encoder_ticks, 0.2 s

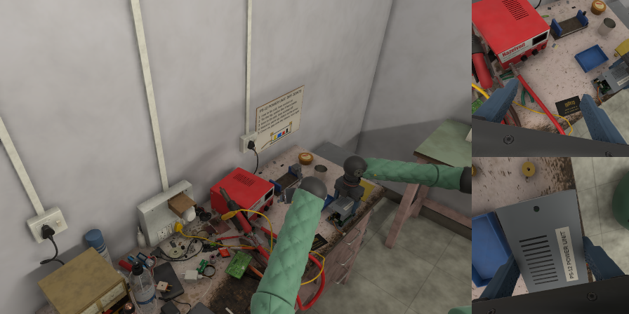R joints 54 30 -63 102 -120 101 143, 746 -67 74, 0 1 -100, -99 -13 0, 78. L joints 63 66 -62 126 63 -62 -149, 731 257 295, 58 -34 -74, -50 -86 0, 84. Torso joints 685. Base. Camera 133 910 1095, 67 -45 -59, -56 -83 0
2658,2391,1335,3209,688,3200,3679,78,2770,2795,1348,3485,2767,1343,349,84,685,0,0,2048

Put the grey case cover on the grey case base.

2656,2391,1333,3208,684,3197,3678,69,2770,2795,1348,3485,2767,1343,349,84,685,0,0,2048
